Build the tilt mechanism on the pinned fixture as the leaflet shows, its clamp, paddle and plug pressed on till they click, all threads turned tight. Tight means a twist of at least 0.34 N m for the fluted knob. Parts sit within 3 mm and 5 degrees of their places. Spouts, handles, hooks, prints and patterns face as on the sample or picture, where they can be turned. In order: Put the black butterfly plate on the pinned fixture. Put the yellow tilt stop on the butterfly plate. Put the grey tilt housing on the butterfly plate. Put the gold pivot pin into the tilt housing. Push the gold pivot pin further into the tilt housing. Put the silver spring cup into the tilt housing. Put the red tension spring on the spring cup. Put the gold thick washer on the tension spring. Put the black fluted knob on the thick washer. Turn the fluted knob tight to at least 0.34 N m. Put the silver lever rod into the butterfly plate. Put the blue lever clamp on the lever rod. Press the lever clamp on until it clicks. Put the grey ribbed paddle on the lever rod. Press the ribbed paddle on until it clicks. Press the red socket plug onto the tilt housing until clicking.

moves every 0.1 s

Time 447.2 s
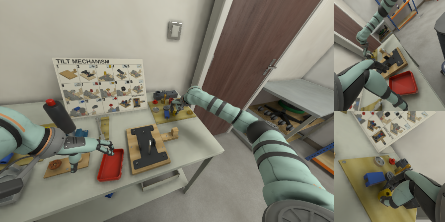C540 R525613381501600500441500581016t513523604i520551605m505552605e592569311 L455591290500600500419500441081t513510603i518411604m503410605e381559231 E475525

Ri499494498
R501501499
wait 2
R500494498500499500500
R499487497500498500500
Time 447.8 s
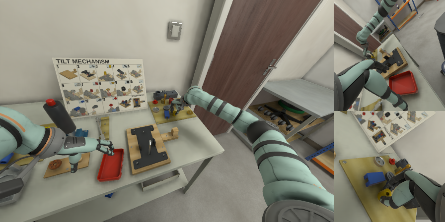C540 R525612380501600500441500581016t513523604i520551605m506552606e592569310 L455591290500600500419500441081t513510603i518411604m503410605e381559231 E475525

R493478492500495500500t500512497
R486472484500493500500t500511498i499495499
R477474475500491500500t500510498m499493497
R470479468500489500500t500509498i499496499m499494497
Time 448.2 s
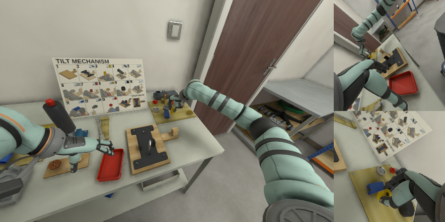C540 R518602374501600501433500574017t513522605i520550606m506552606e592565311 L455591290500600500419500441081t513510603i518411604m503410605e381559230 E475525

R467485464500488500500t500508498i500497499m499495498
R466489463499488500500t500506498i500498499m500496498
R465493463499488500500t500505499
R464497462500488501500
